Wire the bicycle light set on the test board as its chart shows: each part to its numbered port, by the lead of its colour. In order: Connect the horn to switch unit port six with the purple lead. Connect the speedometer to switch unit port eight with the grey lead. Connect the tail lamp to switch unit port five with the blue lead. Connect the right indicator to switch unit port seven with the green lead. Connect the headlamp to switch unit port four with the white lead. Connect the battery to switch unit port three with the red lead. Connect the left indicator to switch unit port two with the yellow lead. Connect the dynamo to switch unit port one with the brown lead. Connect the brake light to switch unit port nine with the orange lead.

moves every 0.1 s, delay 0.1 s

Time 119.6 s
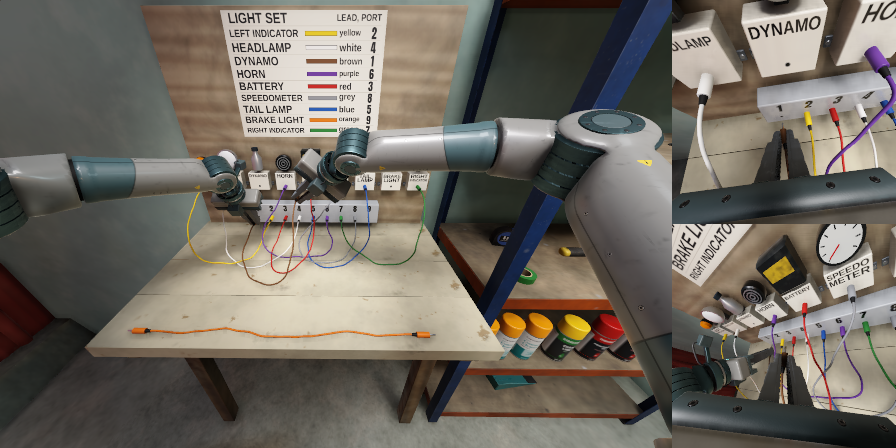C531 R473567397446561557575567500010e589519326 L431599418500582557600500499010e381529311

L501498514
hold
L501498505
hold
hold
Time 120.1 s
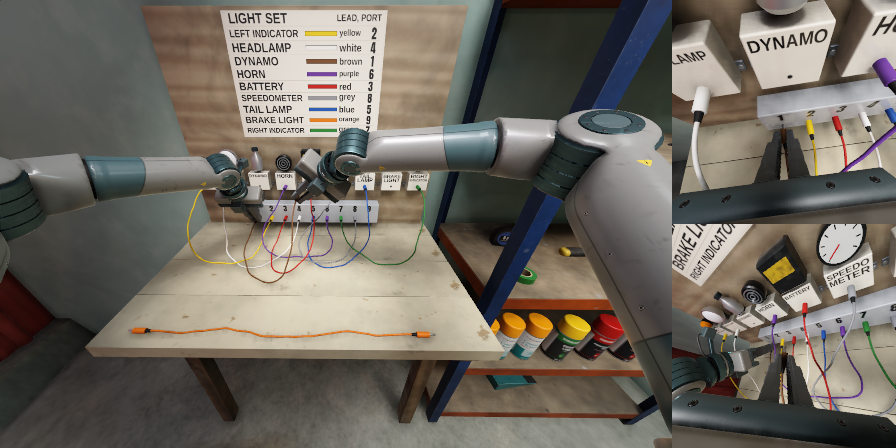C531 R473567397446561557575567500010e589519326 L431599422500582557600500499010e384530313

hold
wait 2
L501498503
L501498507
L501498510
L501498512
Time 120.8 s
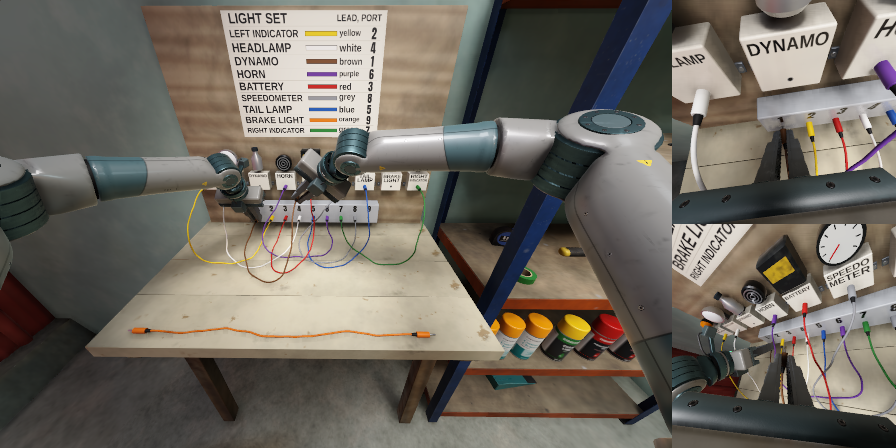C531 R473567397446561557575567500010e589519326 L431599423500582557600500500010e384531314

hold
hold
hold
hold
L500498503
L500498500
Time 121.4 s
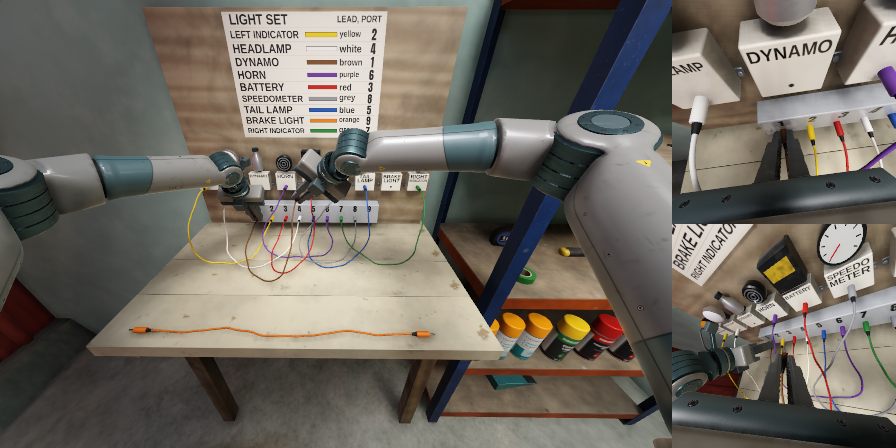C531 R473567398446561557575567500010e589520327 L431599425500583556600500500010e386531316

L500498498
L501498497
hold
hold
hold
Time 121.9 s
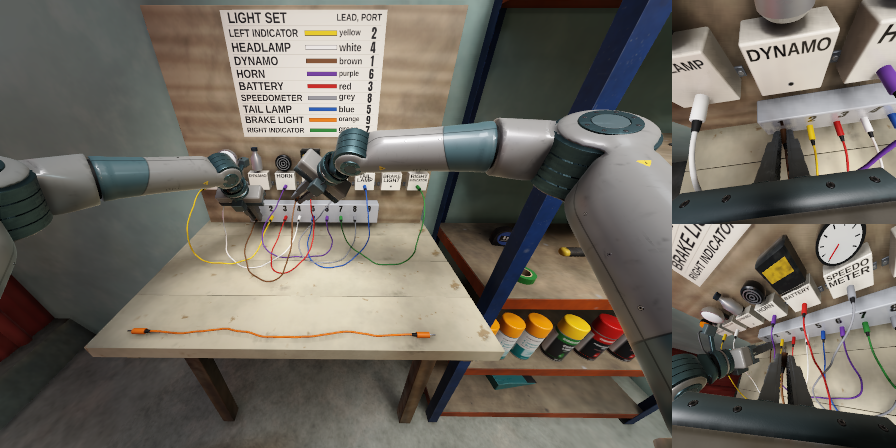C531 R473568397446561557575567500010e589519326 L431599424500582557600500500010e385531314

L501498498500500500512
hold
hold
hold
L501499498
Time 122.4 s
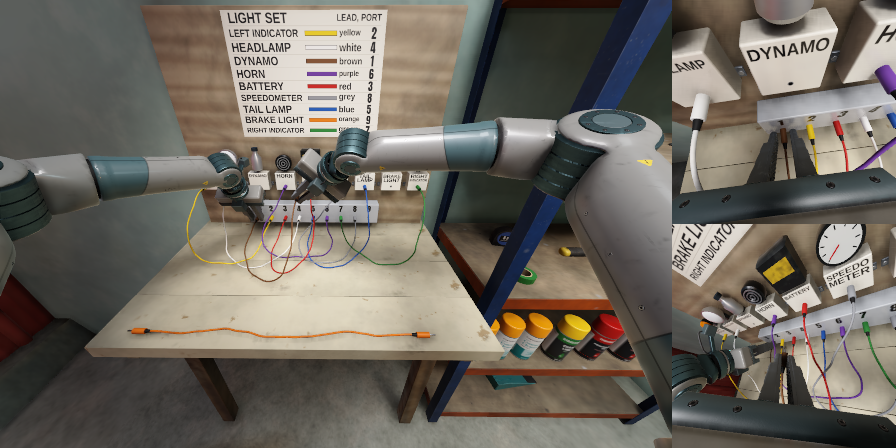C531 R473567397446561557575567500010e589519326 L431599423500582557600500500022e384531314

L501496493
L501490485
L500480470
R500499498 L500470455e477480475
R494498499 L499463444e473475468
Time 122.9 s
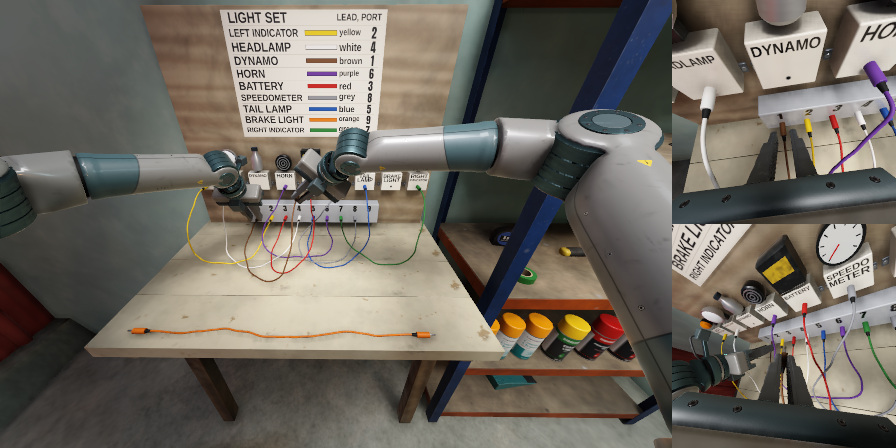C531 R473567397446561557574567500010e589519326 L431596418500582557600500500022e382529312

R485498501 L498460439e471475464
R468498505 L489459438e468479460
R452498510 L476461442
R439498513 L458467453
R433497516 L443475466
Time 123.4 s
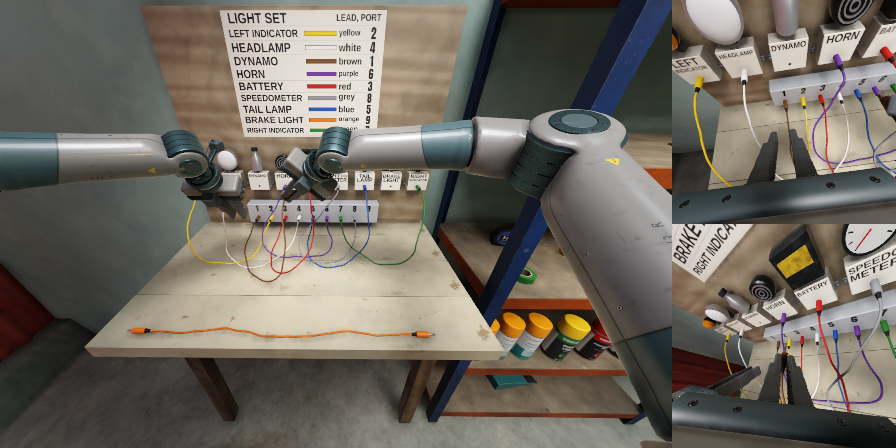C531 R463567399446562557575567499010e580519328 L426581396500581558600500500022e369520297

R433501525 L435483481
R439505535 L434490491e471514467
R454509543 L437494498e477514473
R470510543 L443495500e482513479
R485507532 L459496500500500500500e488510486
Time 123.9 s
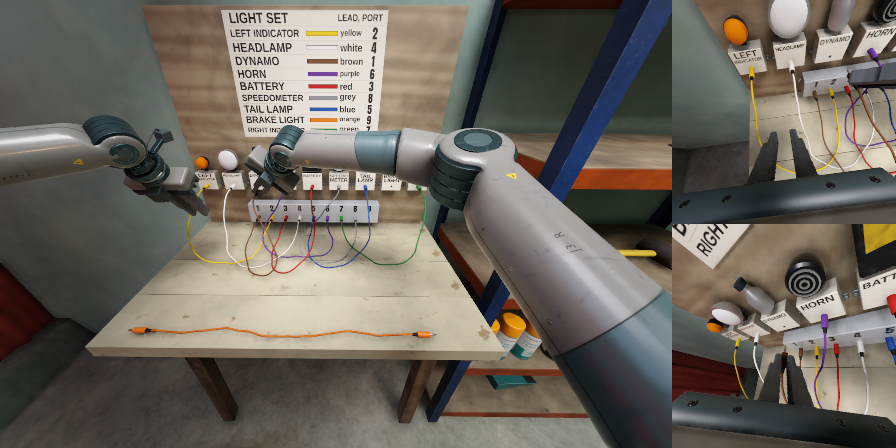C531 R439569411446562557575566499010e553526331 L402576390500582557600500499022e356524281

R494504519 L475496500
hold
hold
hold
hold
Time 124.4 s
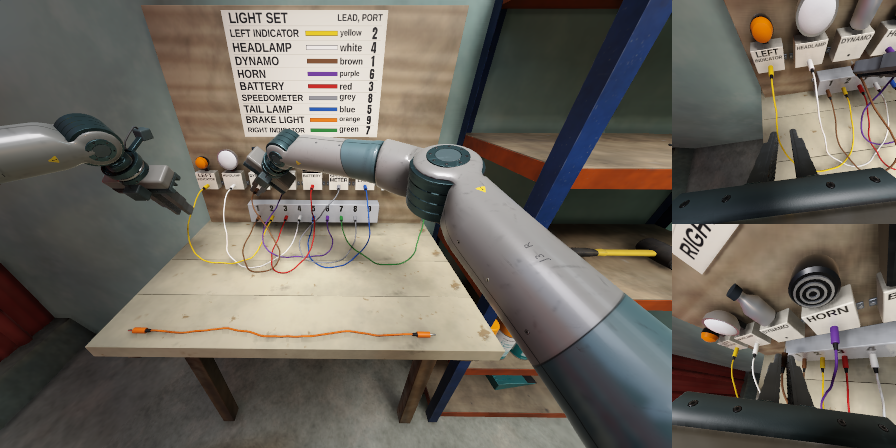C531 R436571418446561557574567500010e544532332 L394575390501582557600500499022e353526277

hold
hold
L501499498
hold
R502498498
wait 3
R502498502
R502498505
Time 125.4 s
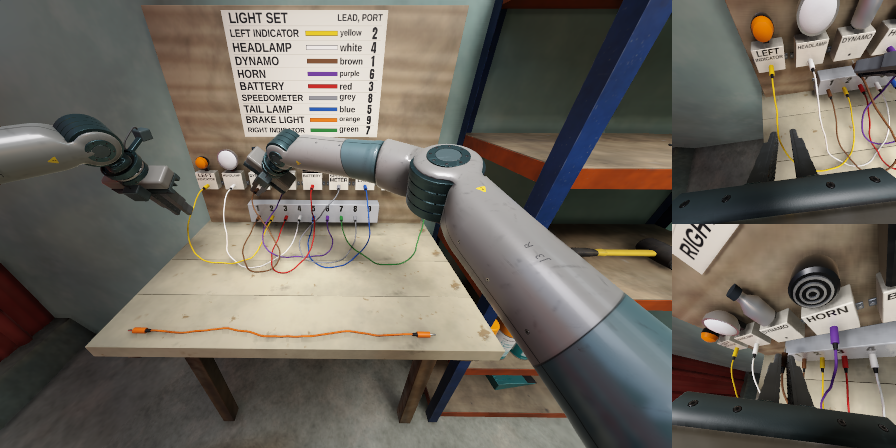C531 R436571418446561557575567500010e544531332 L393575390500582557600500499022e353526276

R501499510
R501499513
R501499514
R501499513
R502499509
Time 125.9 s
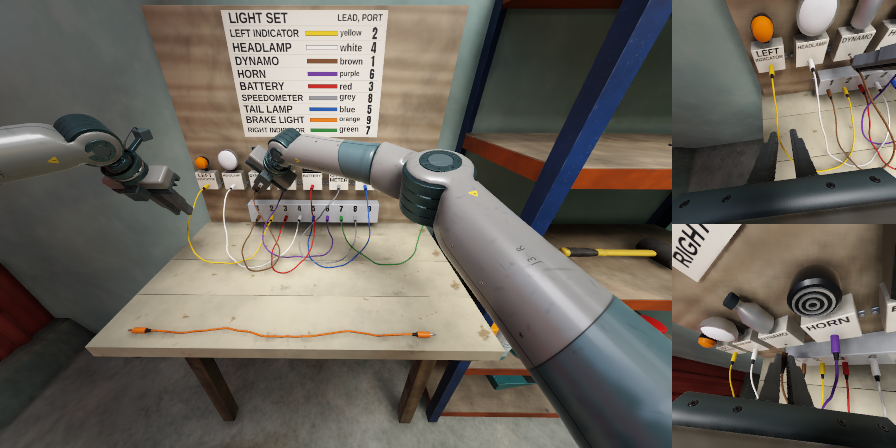C531 R436571422446561557575567500010e541534332 L393575390500582557600500499022e353526276

hold
R502499503
hold
hold
hold
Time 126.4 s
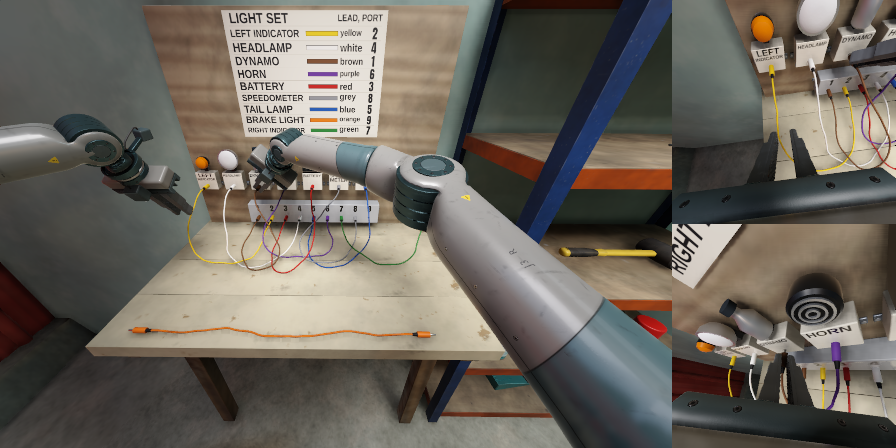C531 R436571425445561557574567500010e539535332 L393575390500582557600500499022e353526277

R502499503
R502499507
R502499509
R502499511 L501499500
hold
R502499509
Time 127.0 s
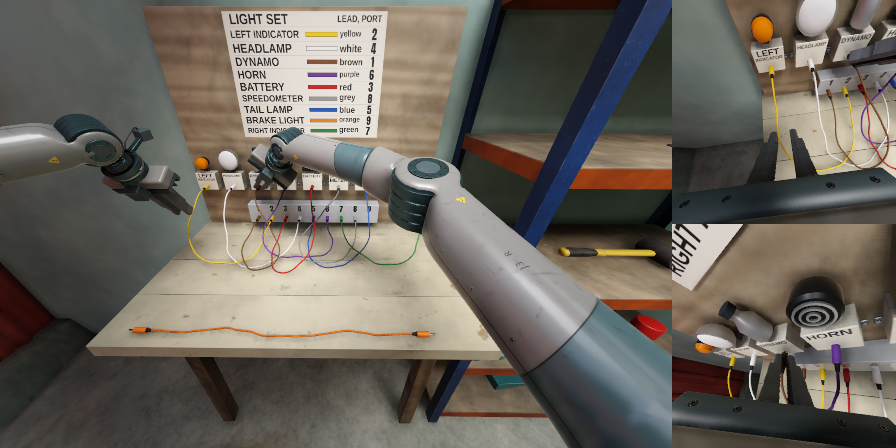C531 R436571426445562556575566499010e537537332 L393575390500582557600500499022e353526277

hold
hold
hold
R502499503
R502499500
R502499498
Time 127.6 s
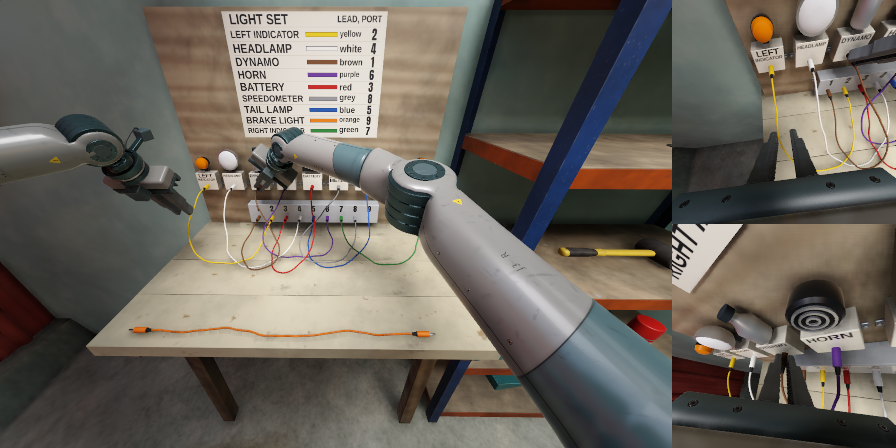C531 R436571427445562556575566499010e536537332 L393575390500582557600500499022e353526277

R502499497
R502499496
hold
hold
hold
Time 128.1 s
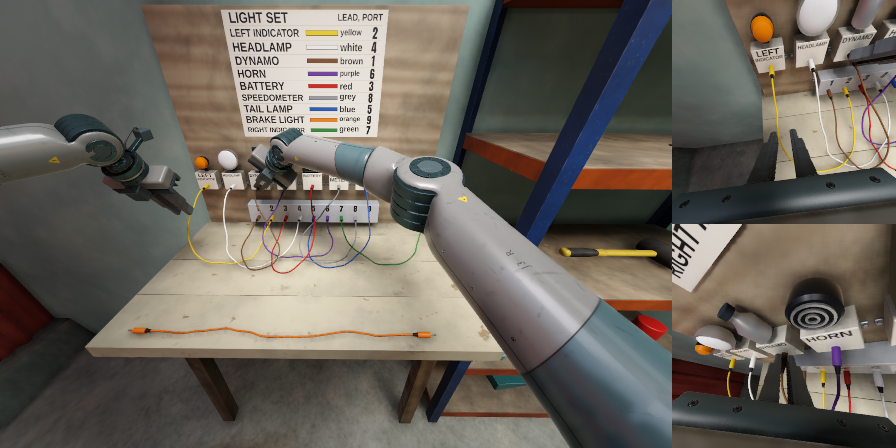C531 R436571426445561557574567500010e538536331 L394575390500582557600500499022e353526276

hold
R502499497500500500512
hold
hold
R502498498
R501497495 L500499498500499500500
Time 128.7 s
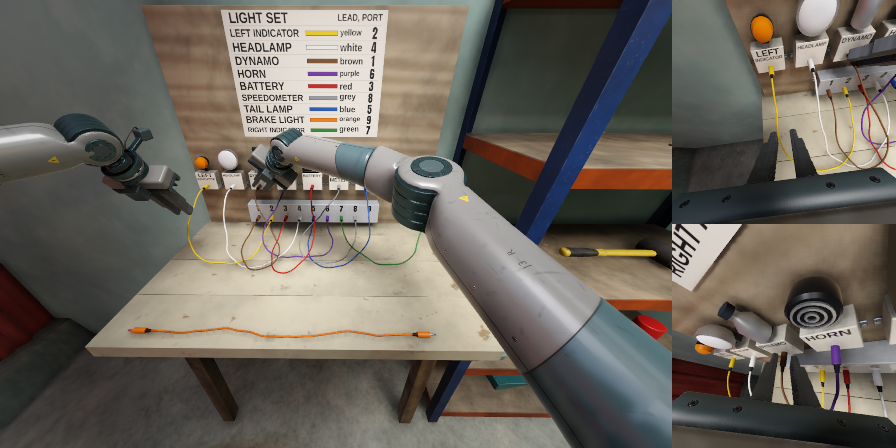C531 R437571426445561558574567500022e539536332 L394575390500582557600500499022e353526277

R501493490 L499500497500496500500
R504486477500501500500 L498501492500491500500
R510479461499503499500 L496503487500485500500
R522480449497508497500e533454492 L494505481500480500500
R538489447495513495500e535450488 L492507477500476500500
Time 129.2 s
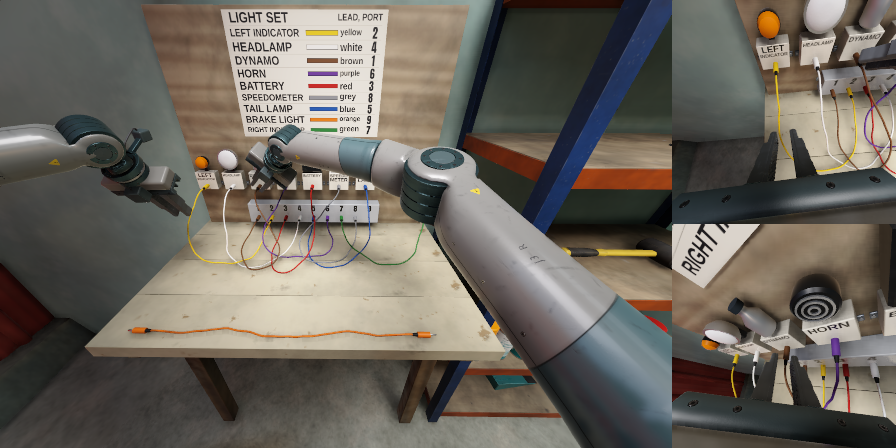C531 R437568420446561558574567499022e544531331 L393576388496582557600500507022e353526276

R552502453493518493500 L492507474500475500500
R561514463491521492500 L493508471500474501500
R565522470490522492500 L494508469500474501500
R567525472490522491500 L494508467500473501500
R568526471490523491500 L495507464500473500500e505492504
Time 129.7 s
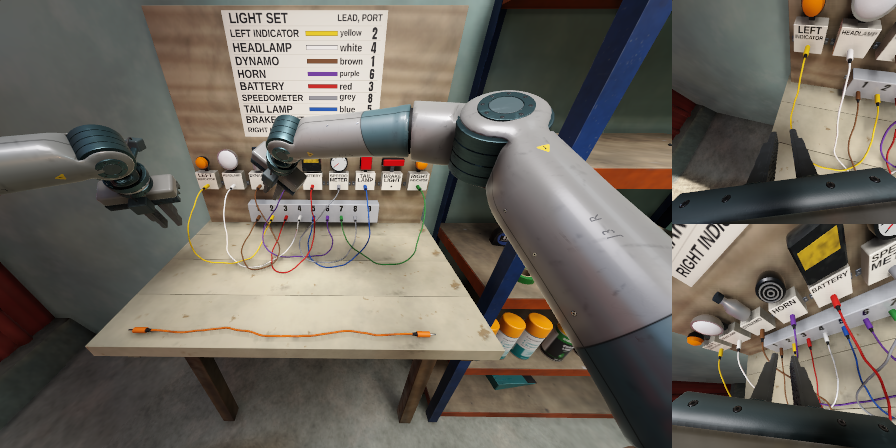C531 R455568404465570563577560477022e557514327 L390579378477582553592500540022e353524276

R569524468491523491500 L496507462500474500500e505492504
R569524464491523491500 L498507459500474500500e506491505
R569522462491523491500 L500508457500474500500
R568521458490523490500 L502508456500474500500
R567519456490523490500 L504508454499474500500
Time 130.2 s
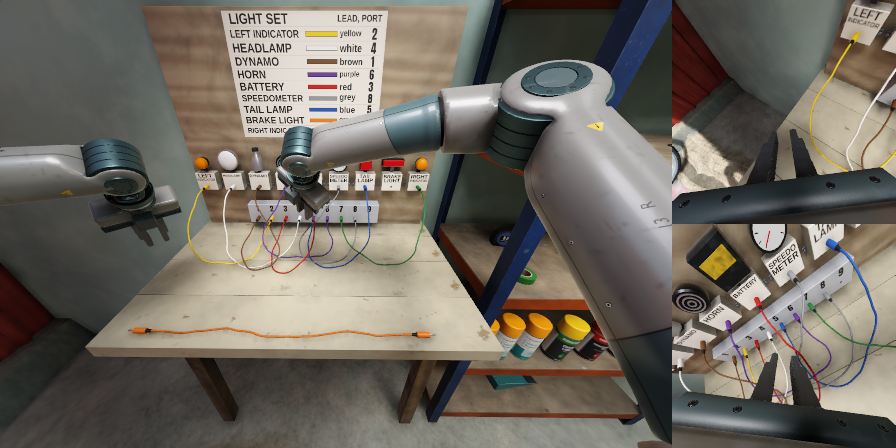C531 R481578391492579560571547448022e566507324 L388583364461582542572499569022e354522276

R565518452490523490500e511486490 L505508453499473500500
R564516449490523491500e511486490 L507507451499473500500
R564515446490524491500 L510509450499473501500
R562513443490524491500 L512511449499474501500e511492513
R560512441490523490500 L515517448499474500500e512494515
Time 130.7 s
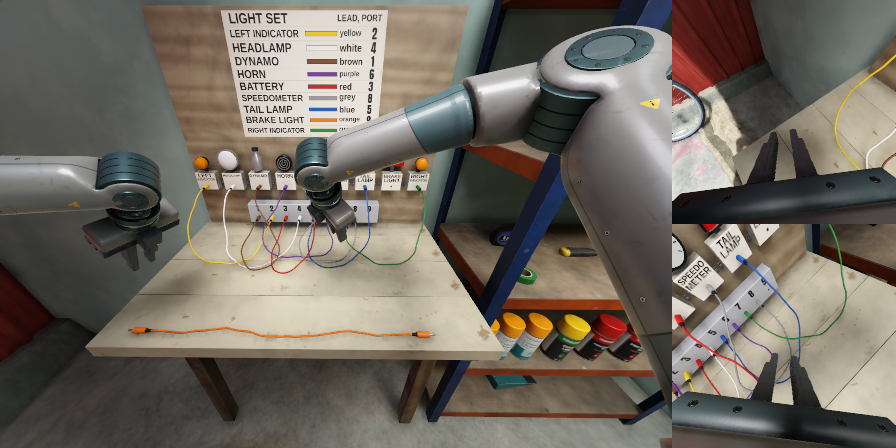C531 R506585374518586549556532423022e572500319 L390586346449582525543499590022e356520279

R558509438490523490500 L517523447500474500500e513497517
R555508436490523490500 L517527450500475500500
R553508434491523491500 L517528455499478500500
R550510432491523491500e509494494 L514524466499483500500
R548514431490523491500e507497497 L509518479
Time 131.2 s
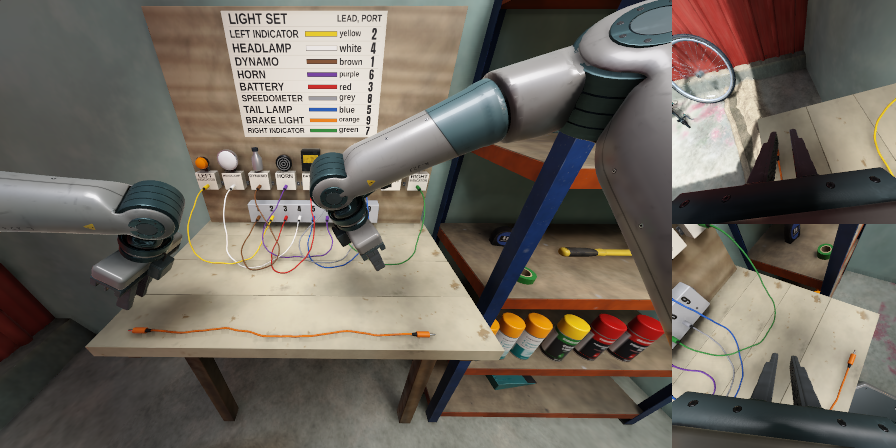C531 R528590350541587529532516407022e577496316 L396595326443582506510499599022e361519285

R544518431490523491500e504501500 L505511489
R539520433491522491500e503505503
R531520444492518493500e501508505
R521517461494512495500e499509506
R512513478e499508506
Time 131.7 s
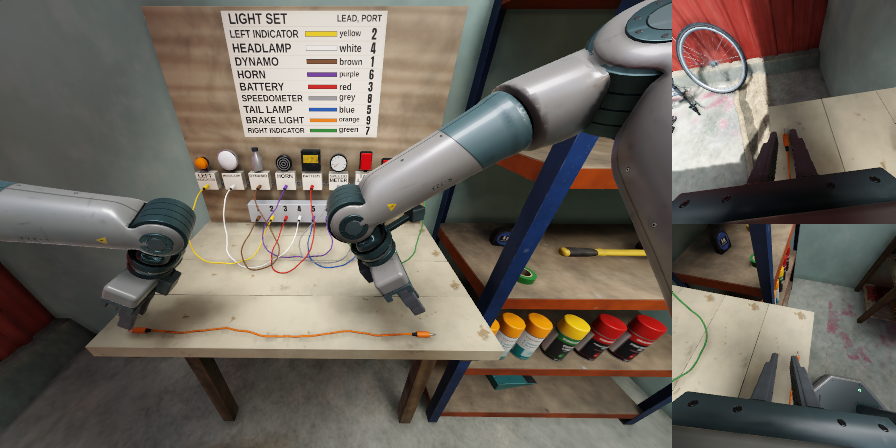C531 R545597325555583506505503400022e580496315 L398600321443582501501500600022e362520288

R505508489e498507505
hold
R501501497500501500500
hold
hold
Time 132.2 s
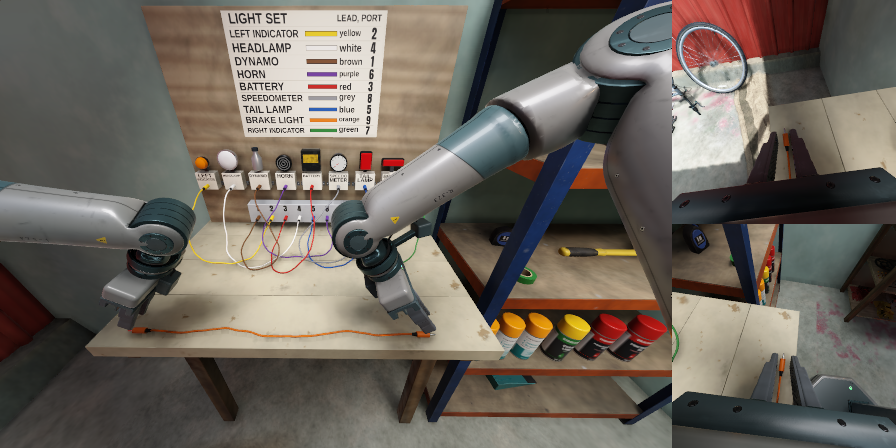C531 R548600319557582500499500400022e579497316 L398600321443582501501500600022e362520288

hold
hold
hold
R500500500
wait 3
R500505500 L501505500
R500512500500501500500 L501511500500499500500
R500519500 L501519500
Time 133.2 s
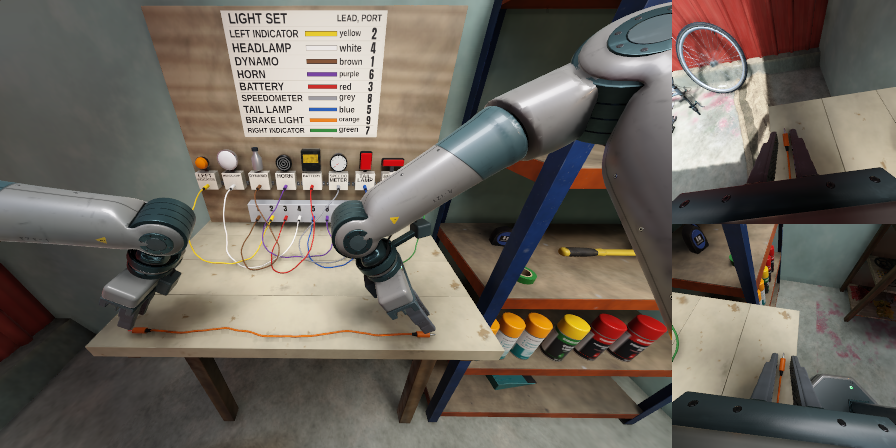C531 R547601320557582500499500400022e579498317 L398601321443582501501500600022e362520288

R500523501 L502523501
R500522500 L502522500
R500518499 L502517499e503507508
R500511499 L501510499
hold
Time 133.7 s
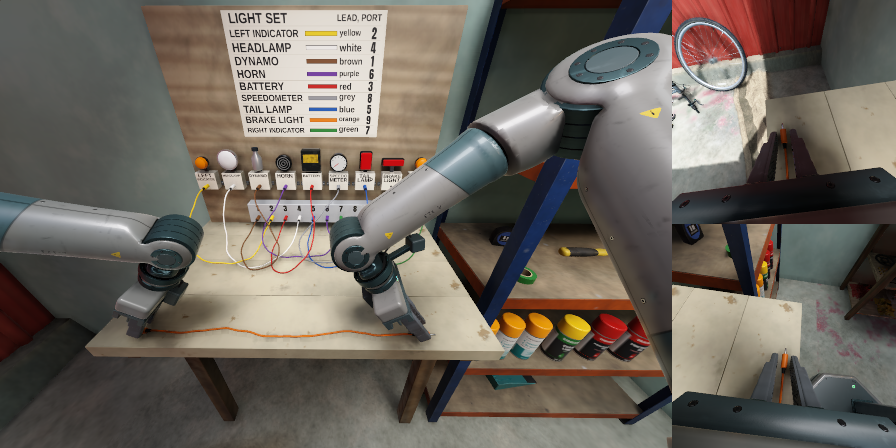C531 R547609320558582499498500400022e577503320 L398609321443582500500500600022e363525292

R501502499
R501500499500500500478 L501500499500500500478
R501500499
hold
hold
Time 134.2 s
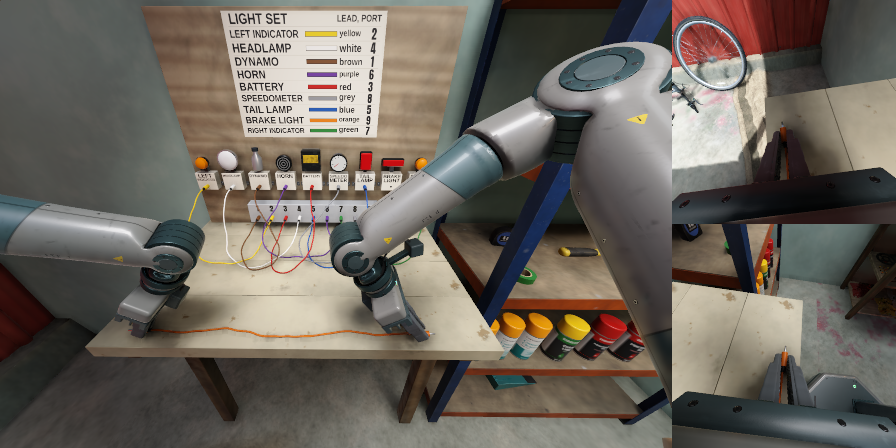C531 R547610320558582499498500400010e576504321 L398610321443582500500500600010e363525292

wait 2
R500494499 L502493499
R499486499 L503485499
R497469501500499500500 L506469499
R497452505500497500500e507473481 L509456499
R501440514500493500500e514468475 L510451499
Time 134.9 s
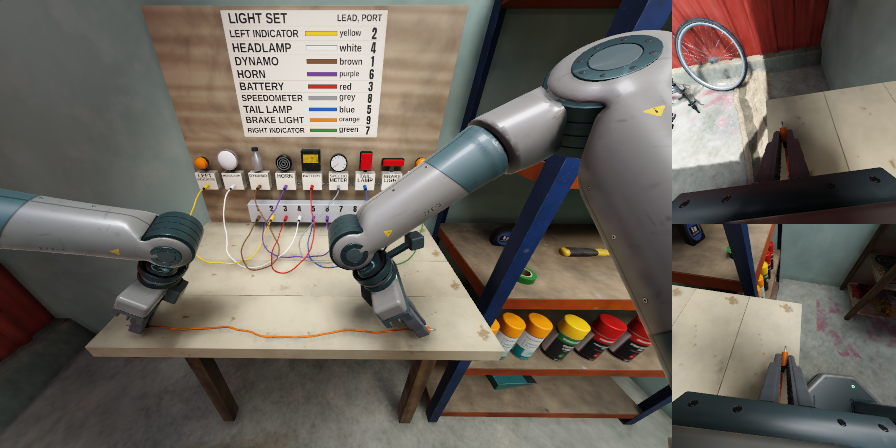C531 R546605320557582499499500400010e577502320 L399605321443582500501500600010e363523291

R509436525499488499500e522470473 L510453499
R517440536499482499500e529479476 L508466500
R524447544498478498500e534487480 L508478502500502501500
R527453549499475498500e535493483 L516488511500506500500
R528458551499474497500e534497485 L527492520500511500500
